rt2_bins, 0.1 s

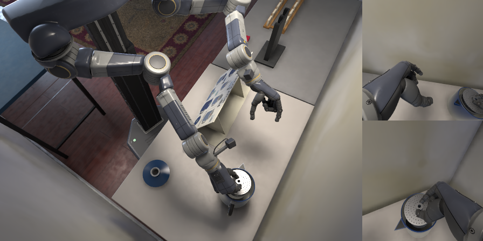R 698 8 182, 24 47 -85, 89 -46 0, 10, tips 15 26 125, 16 58 126, 7 44 67, -10 41 60, -21 41 54. L 605 226 282, 43 -47 -77, -74 -67 0, 47, tips 15 -4 125, 15 -89 126, 6 -43 74, -10 -41 66, -21 -39 59. Base. Camera 761 -195 1028, -42 22 -88, 63 77 -11

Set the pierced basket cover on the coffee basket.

0 129 128 128 128 128 128 255 128 128 128 128 128 128 128 128 128 128 128 128 128 128 128 128 128 128 128 128 128 131 128 128 128 128 128 128 128 128 128 128 128 128 128 128 128 128 128 128
